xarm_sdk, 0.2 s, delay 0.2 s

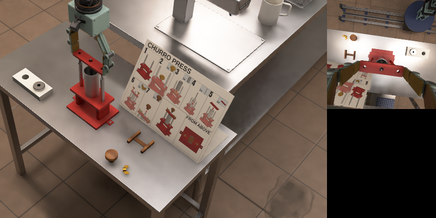R 674 -544 274, -1 0 -100, 1 100 0, 149. Camera -234 -1518 1514, 55 38 -75, 64 -77 8
arm.set_servo_cartesian([674.0, -544.0, 273.7, 179.9, -0.4, 179.3])
arm.set_gripper_position(720)

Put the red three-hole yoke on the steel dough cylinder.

arm.set_servo_cartesian([674.4, -544.0, 270.1, 180.0, -0.2, 179.3])
arm.set_gripper_position(673)
